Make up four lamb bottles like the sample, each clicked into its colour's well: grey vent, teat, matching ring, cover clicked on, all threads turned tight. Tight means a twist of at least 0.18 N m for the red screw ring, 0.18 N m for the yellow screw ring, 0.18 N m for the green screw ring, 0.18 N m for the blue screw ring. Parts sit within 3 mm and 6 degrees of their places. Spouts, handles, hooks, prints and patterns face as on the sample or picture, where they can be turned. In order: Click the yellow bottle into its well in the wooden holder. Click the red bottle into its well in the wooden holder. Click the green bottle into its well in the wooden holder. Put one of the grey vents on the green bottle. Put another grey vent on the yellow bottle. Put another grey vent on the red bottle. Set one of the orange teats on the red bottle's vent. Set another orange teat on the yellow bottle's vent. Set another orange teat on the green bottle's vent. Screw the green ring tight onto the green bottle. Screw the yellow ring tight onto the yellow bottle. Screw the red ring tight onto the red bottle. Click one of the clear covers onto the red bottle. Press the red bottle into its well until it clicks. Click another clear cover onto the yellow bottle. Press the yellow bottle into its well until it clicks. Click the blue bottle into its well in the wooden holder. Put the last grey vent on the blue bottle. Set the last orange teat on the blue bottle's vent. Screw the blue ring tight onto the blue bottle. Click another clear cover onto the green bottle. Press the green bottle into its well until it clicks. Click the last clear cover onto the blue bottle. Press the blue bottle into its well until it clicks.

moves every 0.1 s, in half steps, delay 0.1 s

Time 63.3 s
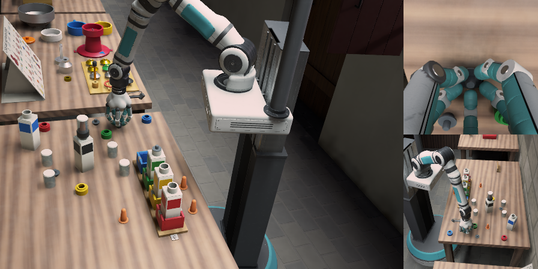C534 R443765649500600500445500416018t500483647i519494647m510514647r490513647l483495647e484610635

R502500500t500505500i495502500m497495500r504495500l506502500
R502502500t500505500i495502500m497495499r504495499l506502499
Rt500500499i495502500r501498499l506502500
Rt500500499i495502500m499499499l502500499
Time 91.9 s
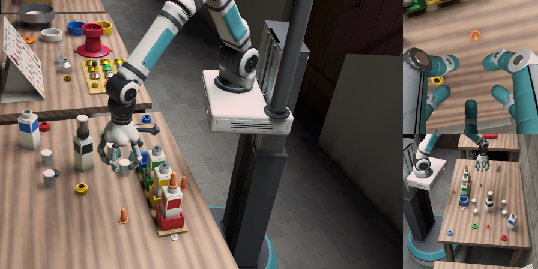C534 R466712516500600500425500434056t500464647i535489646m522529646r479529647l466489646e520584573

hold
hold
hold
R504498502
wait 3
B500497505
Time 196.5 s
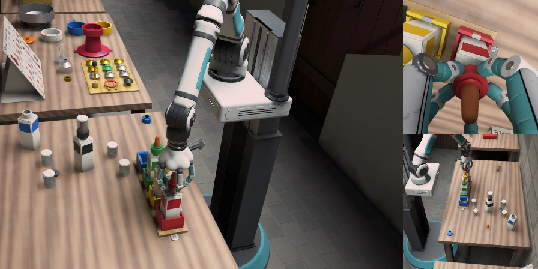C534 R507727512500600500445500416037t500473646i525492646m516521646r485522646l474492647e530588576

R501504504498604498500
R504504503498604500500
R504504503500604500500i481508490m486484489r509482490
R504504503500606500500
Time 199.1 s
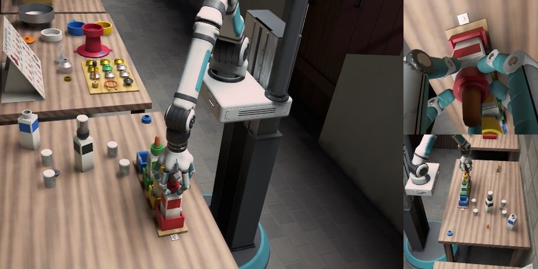C534 R507729512500600500436500577053t500466646i533488646m524526646r482530646l467493646e529589575

Ri500501501
Rr499499500l500498500
hold
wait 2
R500494502
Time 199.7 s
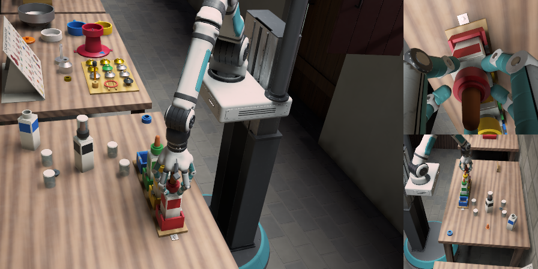C534 R507729512500600500436500577053t500465646i533489647m521528646r480528646l467490646e529589576

R500482502500498500500
R502462502500496500500
R502434502
R501412504500498500500
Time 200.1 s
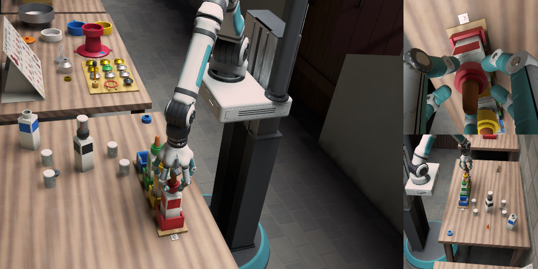C534 R507721512500600500435500576053t500465646i533489647m521528646r480528646l467490646e531585580

R499400508500496500500
R496414509
R497454506
R500488502
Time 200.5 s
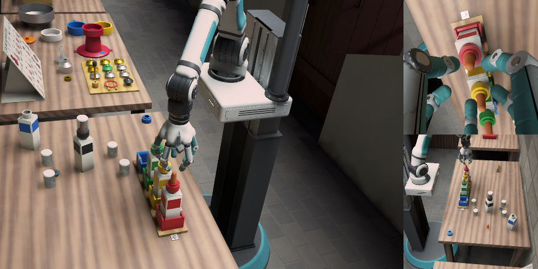C534 R506704513500600500434500575053t500465646i533489647m521528646r480528646l467490646e534579590

hold
hold
hold
R483488525500486500500i499501500r500499500l501500500
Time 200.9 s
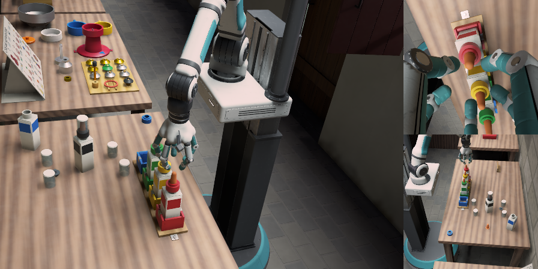C534 R506704513500600500434500575053t500465646i533489647m521528646r480528646l467490646e534579589

R464482550500470500500l500499500
R448496574498458500500t500505499i492503497m495494498r505493498l508502498
R438514586500450500500t500500501i498500500m499500500r500499500l501500500
R431522591500446500500t500500501i498501500m499499500r501499500l501500500
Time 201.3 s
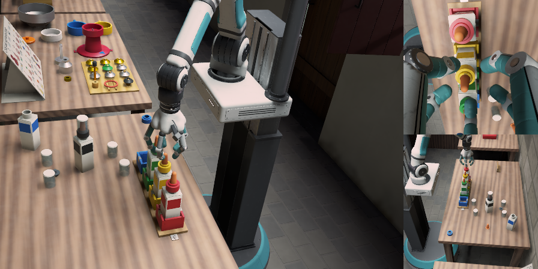C534 R495704528500600500415501552046t500468646i528491645m518525646r482525646l471490646e532576597

R431522591500444502500t500508497i489503496m493491496r507491496l511504496
R433522591500444502500t500501500i501500501m500500501r500501501l500500501
R432522593502444502500i503499501
R432524593502444502500
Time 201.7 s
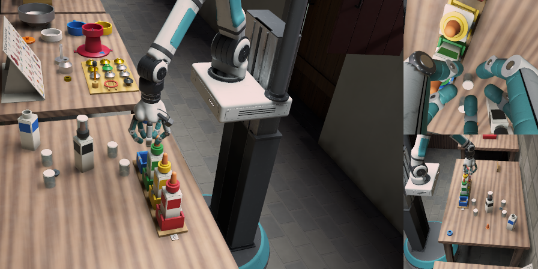C534 R480709547500600499401500512043t500469646i527491646m517524646r483524646l473491646e527575603

R433524591502444500500
R433526589502444500500
R438532584500444502500
R451550566500444502500
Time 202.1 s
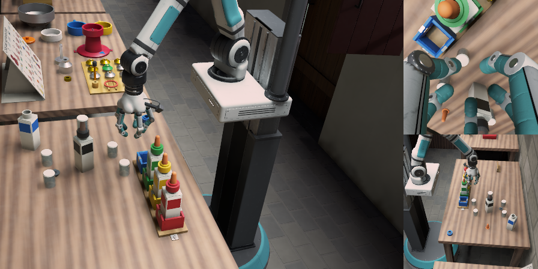C534 R465715566501600499404500470048t500468646i530490647m519526647r482526647l470490647e520576607

R467570547502444502500
R484592523502444502500
R494604509502444500500
R500602502500448500500
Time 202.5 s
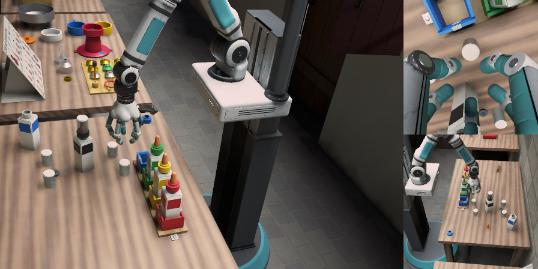C534 R460735573501600500425501434048t500468647i530490647m519526647r482526647l470490647e505585601

R502590500500456502500
R504562503500470502500
R504536503500482502500
R502516502500492502500
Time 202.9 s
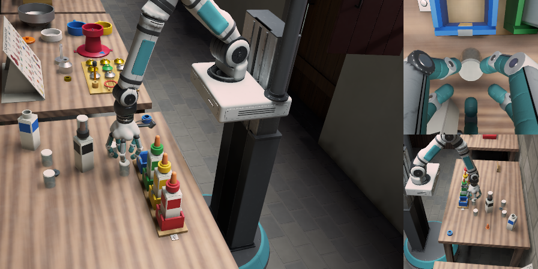C534 R461750573500600500445500417048t500468647i530490647m519526647r482526647l470490647e496594595

hold
hold
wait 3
R500496500
hold
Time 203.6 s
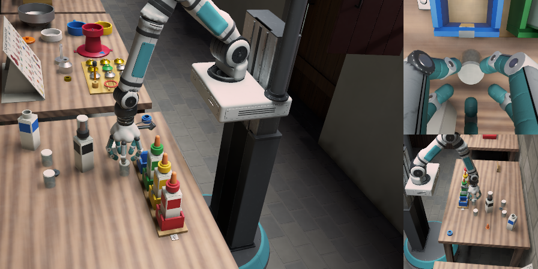C534 R460750572500600500445500417048t500468647i530490647m519526647r482526647l470490647e496595595

hold
hold
R502508502
R501520504
R499532504
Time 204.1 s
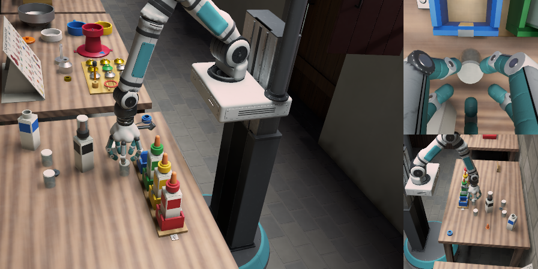C534 R461753572500600500445500417048t500468647i530490647m519526647r482526647l470490647e494596594

R500538502
R502526502
hold
hold
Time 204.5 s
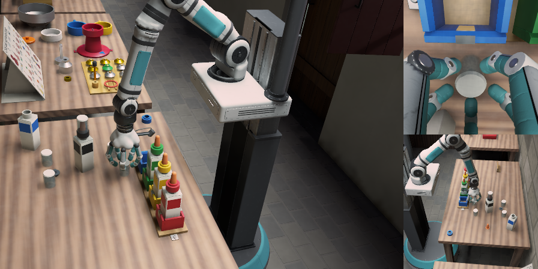C534 R460758573500600500445500417048t500468647i530490647m519526647r482526647l470490647e491600592

R502506502t500502500i498501500m499498500r501498500l502501500
R500514502t500505500i495502500m497496500r503495500l505502500
R500512502
Rt500505500i495502500m497495500r503495500l505502500
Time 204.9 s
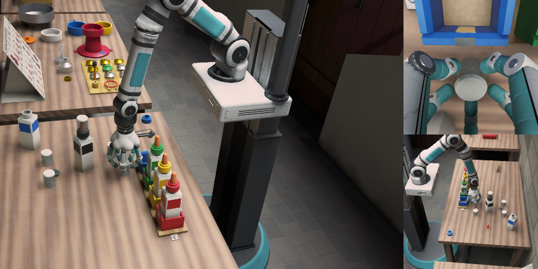C534 R460760572500600500445500417042t500471647i528491647m517524647r483524647l472491647e490602591

Rt500505500i495501500m497495500r503495500l506501500
Rt500505500i499500500m497495500r502497500l501500500
R502496502t500503498i494502497m497495497r504495497l506502497
R502486502t500509495i485505492m491488492r509487492l515505492
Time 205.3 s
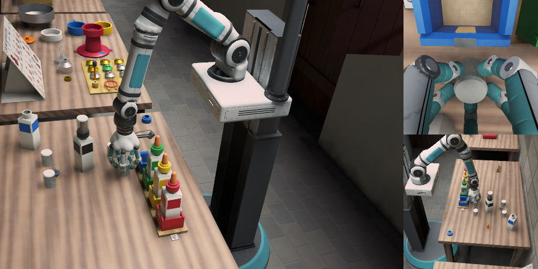C534 R460760573500600500445500417035t500474647i526492647m515521648r485521648l475492648e490602591

R502468500t500515491i477507487m486482486r514481486l523508486
R503440496t500517491i476508486m485481486r515480486l524508486
R506414489r514480487
R516400470m486482488
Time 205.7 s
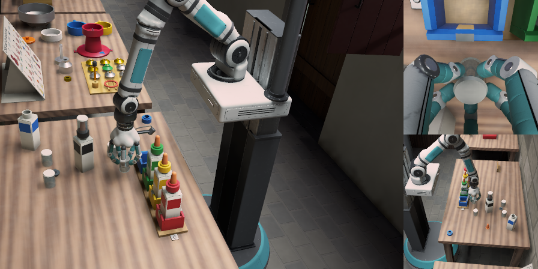C534 R461748571500600500445500417032t500475646i524492646m514519646r486520646l477492646e497593595

R522396447i477507487
R532408425
R537424409
R541434400
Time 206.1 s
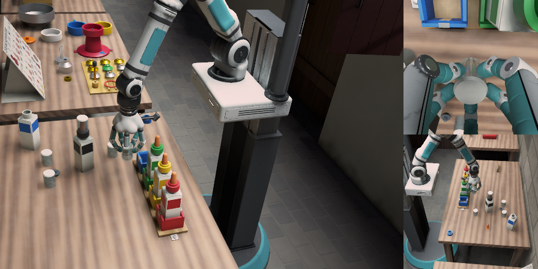C534 R467728555499600501445500417032t500475646i524492646m514519646r486520646l477492646e512583595

R543438396
R547438399
R552438404
R565438412
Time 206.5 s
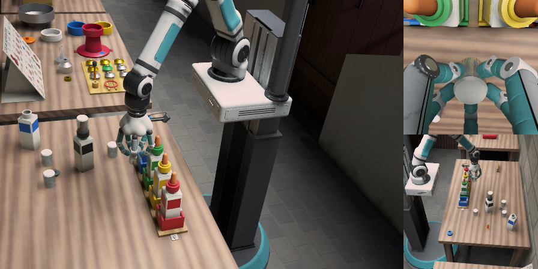C534 R478715532499600501445500417032t500475646i524492646m514519646r486520646l477492646e522581592

R575438420
R586440432
R591444445m487481488r513480487l523509487
R586458463498498498500
